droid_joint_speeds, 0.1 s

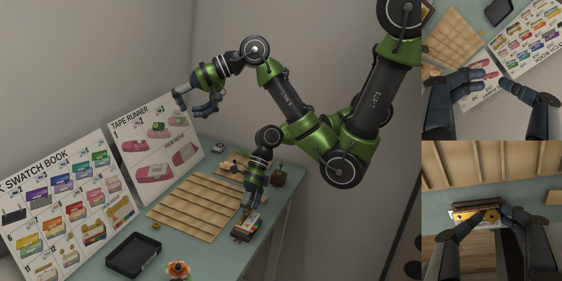R joints -40 2 78 35 -57 119, 379 97 881, 0 -1 -100, -3 -100 1, 31, tips 0 -24 145, 12 24 147, -12 24 147. L joints -3 1 133 -32 -80 -136, 536 260 1225, 42 3 -91, 64 70 32, 20, tips 0 19 129, 12 -18 131, -12 -18 131. Torso joints 829. Base. Camera 52 1158 1675, 37 -81 -46, -88 -46 9

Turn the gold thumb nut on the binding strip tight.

[0.04, 0.41, -0.51, 0.02, -1.31, -1.77, 0.75, 0.000, 0.000, 0.000, 0.000, 0.000, 0.000, 0.000, 0.000, 0.000, 0.00, 0.00, 0.01, 0.00, 0.00, 0.00, 0.84, 0.000, 0.000, 0.000, 0.000, 0.000, 0.000, 0.000, 0.000, 0.000, 0.000, 0.000, 0.000, 0.00]
